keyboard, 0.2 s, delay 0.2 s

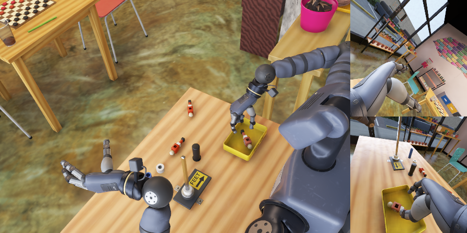R 166 1003 771, 8 94 -34, -97 -1 -24, 32, tips 15 14 125, 15 79 125, 6 43 71, -10 40 63, -22 40 56. L -297 680 468, -51 4 86, 86 -2 51, 96, tips 15 12 123, 21 -106 124, 4 -106 125, -13 -107 122, -28 -104 102. Camera 1082, -7 76 65, 100 10 0

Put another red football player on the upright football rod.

R> a33 r1 w34 k2 e2 ring 0 0 1 little 1 0 1
